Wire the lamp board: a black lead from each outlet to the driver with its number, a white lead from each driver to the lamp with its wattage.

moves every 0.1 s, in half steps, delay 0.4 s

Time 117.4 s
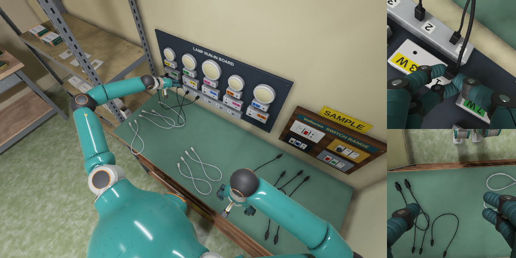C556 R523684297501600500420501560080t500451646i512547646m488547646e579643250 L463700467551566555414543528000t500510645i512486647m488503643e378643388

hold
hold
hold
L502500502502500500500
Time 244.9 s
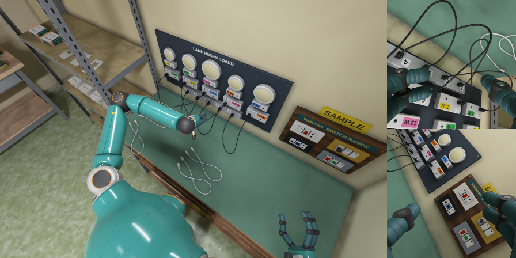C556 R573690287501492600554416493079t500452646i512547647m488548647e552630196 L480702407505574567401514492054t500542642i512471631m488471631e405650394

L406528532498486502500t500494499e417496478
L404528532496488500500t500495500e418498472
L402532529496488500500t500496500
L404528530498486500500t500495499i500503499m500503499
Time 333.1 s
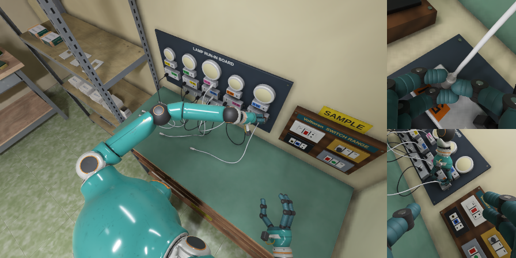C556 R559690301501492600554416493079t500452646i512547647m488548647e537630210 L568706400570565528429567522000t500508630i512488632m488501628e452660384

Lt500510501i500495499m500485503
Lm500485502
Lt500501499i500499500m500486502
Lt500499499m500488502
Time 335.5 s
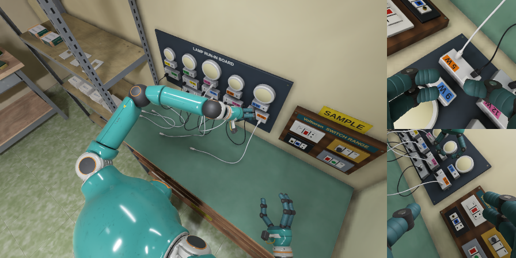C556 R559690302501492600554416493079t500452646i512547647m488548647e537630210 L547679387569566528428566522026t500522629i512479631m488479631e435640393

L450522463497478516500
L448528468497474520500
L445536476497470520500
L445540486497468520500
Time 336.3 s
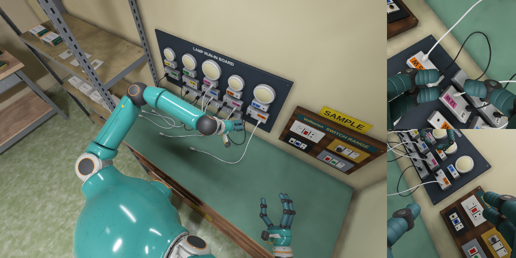C556 R559690302501492600554416493079t500452646i512547647m488548647e537630210 L528688376546578543414552498026t500522629i512479631m488479631e437634389

L445554506497468516500
L441562510497466516500
L441560514499466514500
L441564516501468514500
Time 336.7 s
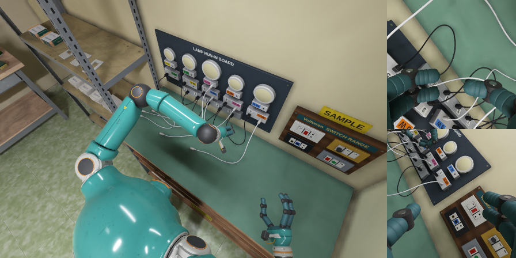C556 R559689302501492600554416493079t500452646i512547647m488548647e537630210 L516699377525584549411540476026t500522629i512479631m488479631e439635388

L439568518501468514500
L441570518503466514500e508532507
L441572520505466514500e510534505
L444572520505468514500e510542507
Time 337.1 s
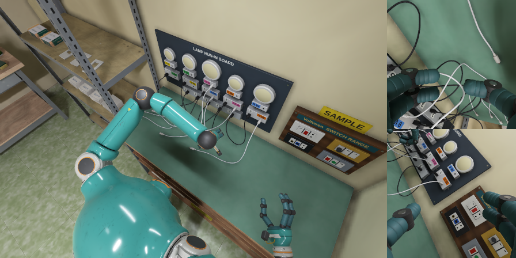C556 R559690302501492600554416493079t500452646i512547647m488548647e538630210 L502713379502586551416530454026t500522629i512479631m488479631e441641389

L450572521505470512500e510548507
L463564516503474512500e512546501
L477552508503480510500
L490530503
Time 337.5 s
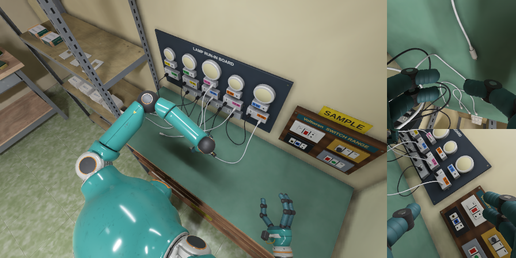C556 R559690302501492600554416493079t500452646i512547647m488548647e537630210 L488728384480583552428523435026t500522629i512479631m488479631e442650391

hold
L500500502500500500500
hold
L500502502t500501500
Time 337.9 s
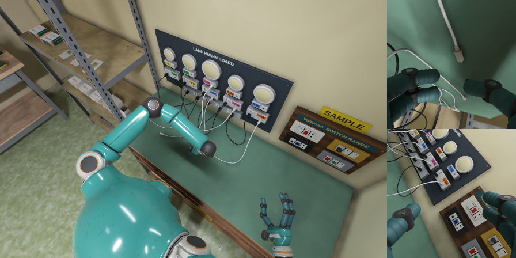C556 R559690302501492600554416493079t500452646i512547647m488548647e537630210 L482740386467580550437520425026t500522629i512479631m488479631e445658391

L493514510500502500500t500499500
L487528517t500501500
L485536517500504500500t500498499i500502499m500502499
L487538515t500500499i500501500m500501500
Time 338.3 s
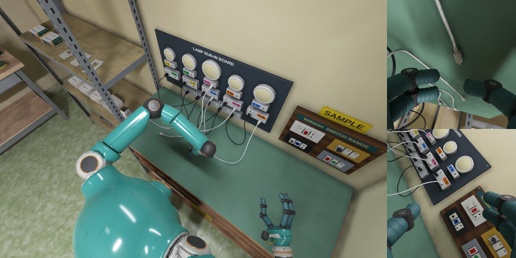C556 R559690302501492600554416493079t500452646i512547647m488548647e537630210 L482740386466580550437520425026t500522629i512479631m488479631e445658391

L491534509t500498499i500502499m500502499
L496526506t500499500i500500501m500501500
L500518502500502500500m500500501
L500514502t500500501m500500501
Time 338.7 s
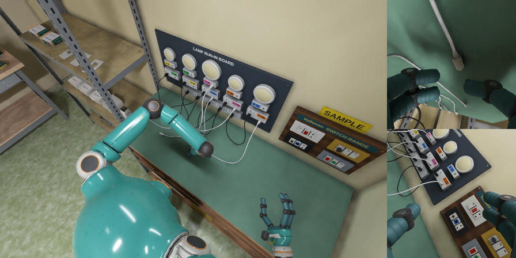C556 R559690302501492600554416493079t500452646i512547647m488548647e537630210 L479747390468580551435520427025t500522629i512480630m488480630e443662393

L500508500
hold
Lm500500499
hold
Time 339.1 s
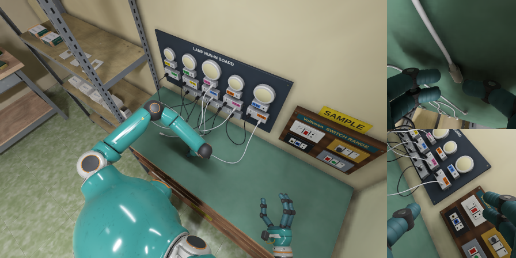C556 R559690302501492600554416493079t500452646i512547647m488548647e537630210 L479752391468580551435520427024t500521629i512480631m488480631e443665393

L500502500
L498506500
L498512500
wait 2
Lt500496500i500505499m500504500
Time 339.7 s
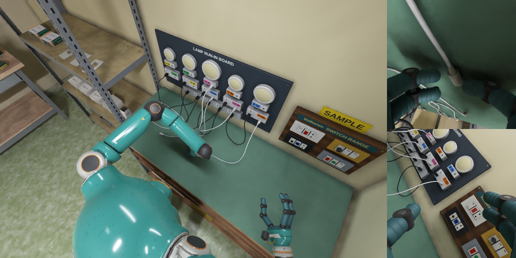C556 R559690302501492600554416493079t500452646i512547647m488548647e537630210 L479752391468580551435520427024t500521630i512480631m488481630e443666393

hold
Li500505500m500505501
Lt500497500i500505500m500505500
Lt500497500i500505500m500505500
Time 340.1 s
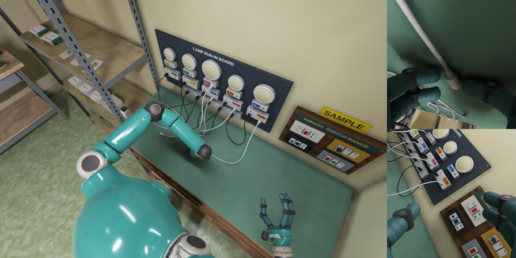C556 R559690302501492600554416493079t500452646i512547647m488548647e537630210 L478753391468580551434520427022t500520629i512481631m488481630e443666393

Lt500497500i500505500m500505500
Lt500497500i500506500m500505500
Lt500496500m500505500
Lt500496500i500506499m500505500
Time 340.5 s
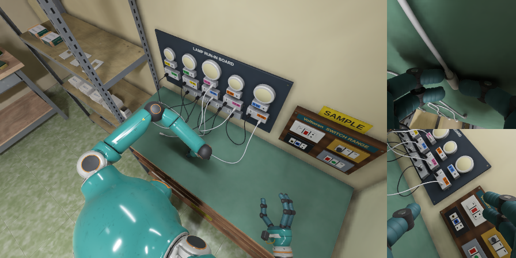C556 R559690302501492600554416493079t500452646i512547647m488548647e537630210 L479753391468580551435521427013t500516629i512485631m488487631e443666393

Lt500496500i500504499m500505500
Lt500497498i500505497m500503498
Lt500493494i500509495m500505496
Lt500490491i500512493m500507494
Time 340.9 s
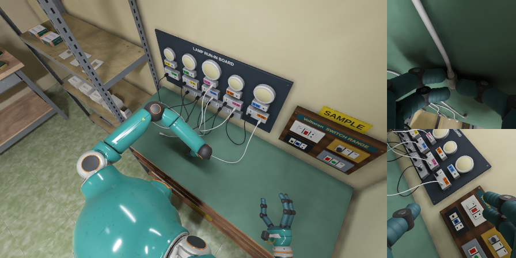C556 R559690302501492600554416493079t500452646i512547647m488548647e537630210 L479753391468580551435521427006t500512630i512486632m488493631e443666393

Lt500491493
Lt500490493i500514494m500504498
Lt500490495i500513495m500504499
Lt500490494
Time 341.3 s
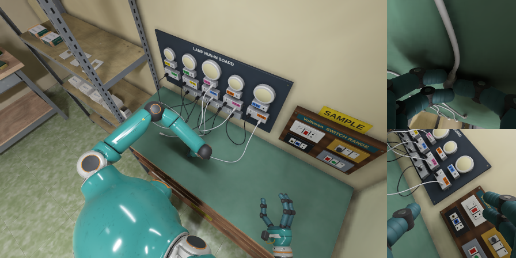C556 R559690302501492600554416493079t500452646i512547647m488548647e537630210 L479753391468580551435521427000t500510628i512487630m488499627e443666393

Li500514494m500504498
hold
hold
hold
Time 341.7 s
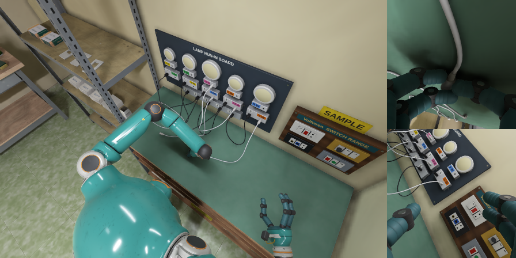C556 R559690302501492600554416493079t500452646i512547647m488548647e537630210 L479753391468580551435521427000t500509628i512487630m488500627e443666393

hold
L498492498
L498480496498500500500
L501466492498504498500t500490494i500513494m500504498e494468504
L501454486496508496500t500493495i500511495m500502499e488458505
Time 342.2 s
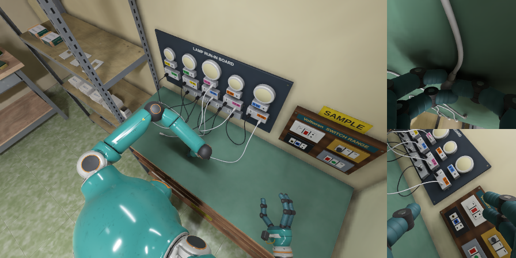C556 R559690302501492600554416493079t500452646i512547647m488548647e537630210 L479753391468580551435521427000t500509628i512487630m488500627e443666393

L502436476493512491500e477448510
L504420466489516489500e469440512
L507414458487518487500t500492495e467440510
L511406457487520487500t500491494i500512495m500503498e466436506
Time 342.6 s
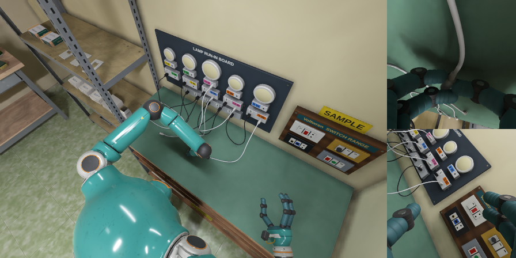C556 R559690302501492600554416493079t500452646i512547647m488548647e537630210 L479748389470581551433520428000t500509629i512488631m488501627e441660394

L513408457487522487500t500492495i500511495m500502499e468442502
L519406459487524487500e466446502
L525408464485528487500e464452502
L530410470485530485500
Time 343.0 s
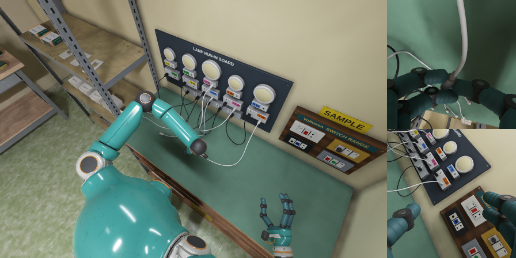C556 R559690302501492600554416493079t500452646i512547647m488548647e537630210 L480730381484587547426521436000t500509629i512488631m488501627e434647396

L536416478487530485500
L539424489489530487500
L546432503491532485500
L551442515493532485500
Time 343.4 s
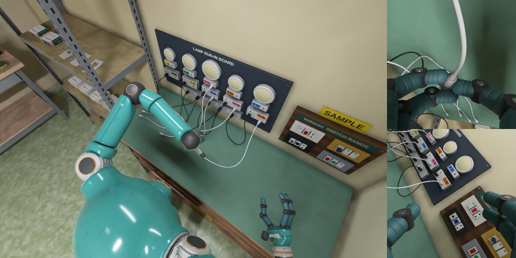C556 R559689302501492600554416493079t500452646i512547647m488548647e537630210 L485709373503592538417523449000t500509629i512488631m488501628e426636396

L558454530495532484500
L563464542497532484500
L564476556501532482500e485516513
L567486569503532480500
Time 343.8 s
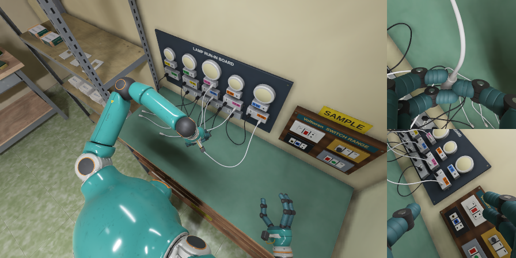C556 R559690302501492600554416493079t500452646i512547647m488548647e537630210 L495693371521594528410530468000t500509629i512488631m488501628e421633398

L565498577503530482500t500491494i500512494m500503498
L565504581503526482500t500490493
L563512582505524480500t500488492i500514493m500505497
L559514580505524480500e505540510
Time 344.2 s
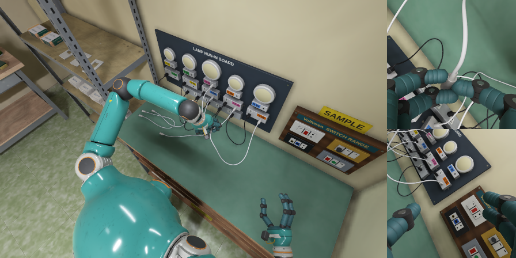C556 R559690302501493600554416493079t500452646i512547647m488548647e537630210 L510686381539590519409541490000t500509629i512488631m488501628e418637401

L548514567503520484500
L535510552503514488500
L520506529t500489492i500513493m500504497
Lt500492494i500511494m500502498
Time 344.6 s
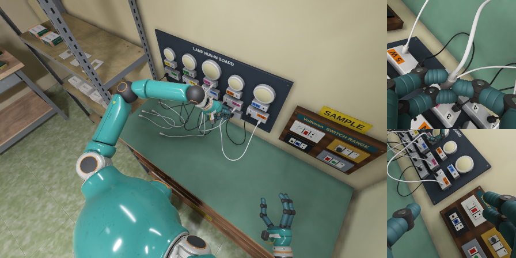C556 R559690302501492600554416493079t500452646i512547647m488548647e537630210 L524687399554584512416553508000t500509629i512488631m488501628e419647403

L500498500502500498500
hold
hold
hold
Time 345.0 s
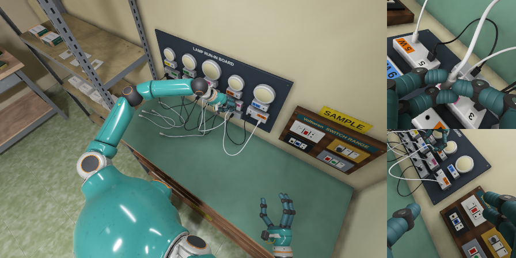C556 R559690302501492600554416493079t500452646i512547647m488548647e537630210 L531689408560580508421559516000t500509629i512488631m488501628e421651404

hold
hold
hold
hold
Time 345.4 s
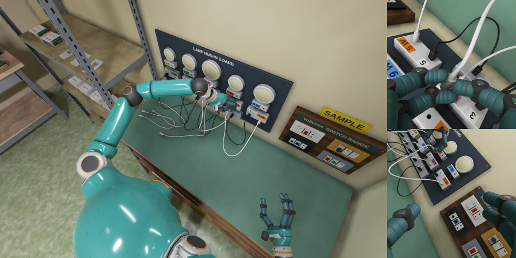C556 R559690302501492600554416493079t500452646i512547647m488548647e537630210 L531689408561579508421559516000t500509629i512488631m488501628e421651404

hold
hold
hold
hold
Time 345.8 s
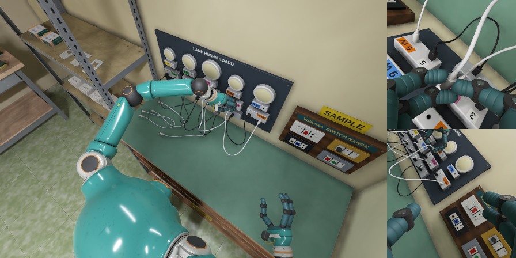C556 R559690302501492600554416493079t500452646i512547647m488548647e537630210 L531689408561579508421559516000t500509629i512488631m488501628e421651404

L505490514500500498500
L508482531502500498500
L510482537504498498500
L512484535
L512490527502500498500
L513496521502500498500
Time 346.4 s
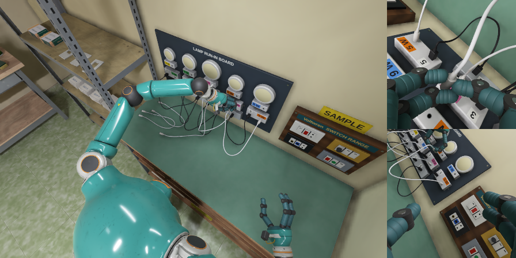C556 R559690302501492600554416493079t500452646i512547647m488548647e537630210 L532687410561579509421560516000t500509629i512488631m488501628e422651404

L509498517
L507498511
L506500506
L502500502
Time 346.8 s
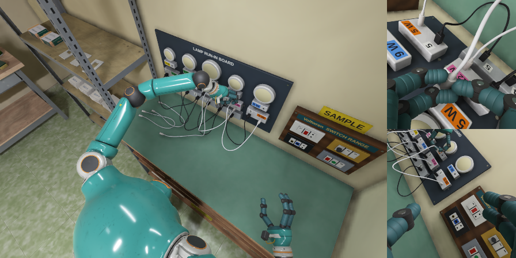C556 R559690302501492600554416493079t500452646i512547647m488548647e537630210 L534685417562578510422560517000t500509629i512488631m488501628e425651402

hold
hold
hold
hold
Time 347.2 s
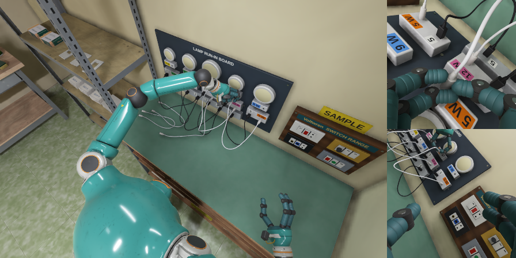C556 R559690302501492600554416493079t500452646i512547647m488548647e537630210 L536684419562577511422560517000t500509629i512488631m488501628e426652402

L502500502
L504500502
L506500502
L506500504
L504500506
L504500506
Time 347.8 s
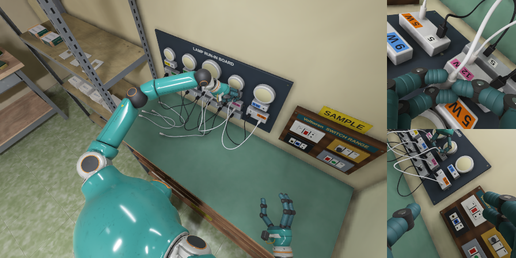C556 R559690302501492600554416493079t500452646i512547647m488548647e537630210 L536684419562577511422560517000t500509629i512488631m488501628e427652402

L504500506504498498500
L501498508508494495500
L501496508511492493500t500491494i500512494m500503498
L501496510511492493500t500489493i500513493m500504497e488488503
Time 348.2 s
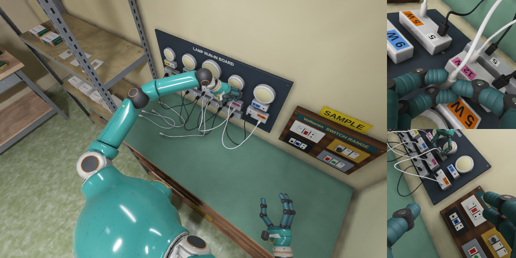C556 R559690302501492600554416493079t500452646i512547647m488548647e537630210 L537684420562577511422560517000t500509629i512488631m488501628e428652401

L501496514510494495500t500488492i500514493m500505497
L501496514508494495500
L501498514506494494500
L501498512
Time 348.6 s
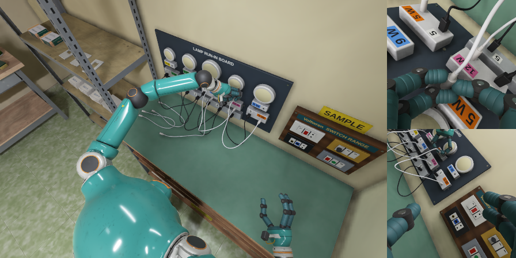C556 R559690301501492600554416493079t500452646i512547647m488548647e537630210 L537684421564574518424562518000t500509629i512489631m488501628e426651402

hold
hold
hold
hold
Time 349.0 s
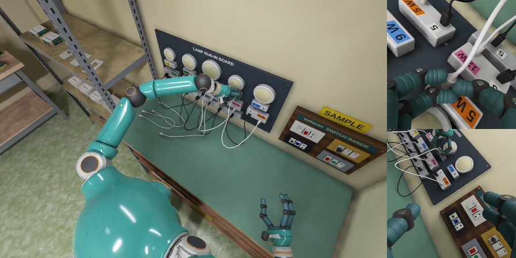C556 R559690301501492600554416493079t500452646i512547647m488548647e537630210 L538684422566571524425563519000t500509629i512489632m488501628e425650402

L501498512
L503498514
L503498518
L505498520
hold
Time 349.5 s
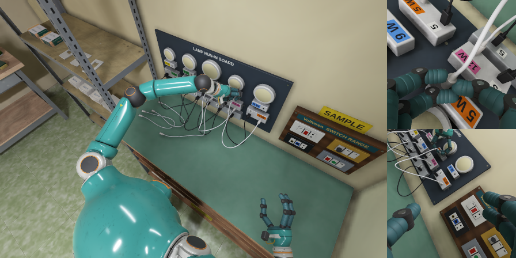C556 R559689301501492600554416493079t500452646i512547647m488548647e537630210 L538684422566571524425563519000t500509629i512489632m488501628e425650402

hold
L503500516
L503500518
hold
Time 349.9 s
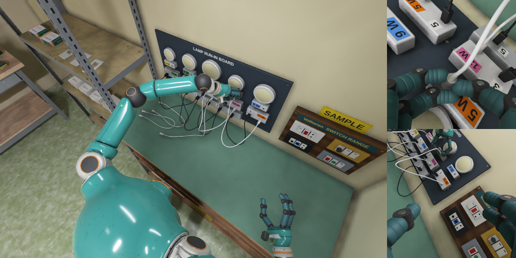C556 R559689301501492600554416493079t500452646i512547647m488548647e537630210 L538684423566571524425564519000t500509629i512488632m488502628e425650402

L503500516
L501500508i500515492
L498500500t500491494i500512494m500503498
L498500498t500497498i500504498m500501499
Lt500501500i500499500m500499500
Lt500502500i500498500m500498500
